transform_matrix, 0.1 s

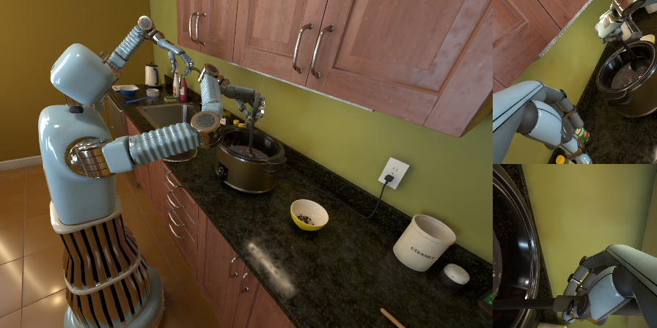R 640 -181 336, -10 -74 -67, 99 -12 -2, 12, tips 16 74 126, 25 105 127, 7 99 126, -11 96 122, -28 100 106. L 530 311 419, 0 0 -100, -71 71 0, 46, tips 16 -58 127, 25 -120 127, 6 -121 127, -11 -121 123, -27 -124 106. Camera 25 -849 652, 58 63 -52, 78 -61 13
right matrix: 0.066 0.992 -0.105 0.640 0.664 -0.122 -0.738 -0.181 -0.745 -0.021 -0.667 0.336; gripper: 0.012; thumb: 0.016 0.074 0.126; index: 0.025 0.105 0.127; middle: 0.007 0.099 0.126; ring: -0.011 0.096 0.122; little: -0.028 0.100 0.106
left matrix: -0.707 -0.707 -0.002 0.530 -0.707 0.707 0.001 0.311 0.001 0.002 -1.000 0.419; gripper: 0.046; thumb: 0.016 -0.058 0.127; index: 0.025 -0.120 0.127; middle: 0.006 -0.121 0.127; ring: -0.011 -0.121 0.123; little: -0.027 -0.124 0.106

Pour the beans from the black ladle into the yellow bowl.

right matrix: 0.066 0.992 -0.104 0.637 0.664 -0.121 -0.738 -0.166 -0.745 -0.021 -0.667 0.332; gripper: 0.000; thumb: 0.019 0.087 0.122; index: 0.023 0.090 0.122; middle: 0.007 0.098 0.125
left matrix: -0.707 -0.708 -0.002 0.529 -0.708 0.707 0.001 0.312 0.001 0.002 -1.000 0.419
